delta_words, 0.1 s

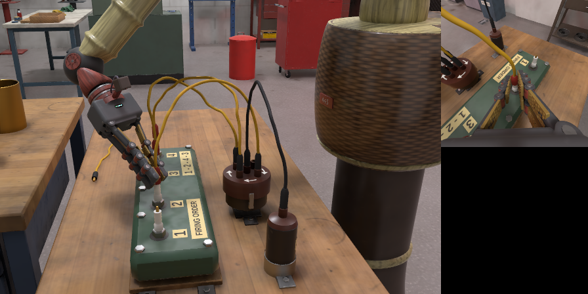R -129 372 748, 57 65 -51, -67 1 -74, 15. Base. Camera 512, 0 39 92, 100 0 0

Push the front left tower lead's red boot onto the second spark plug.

R right 1 up 2 away 1 tipaway 0 open 12 B500500500
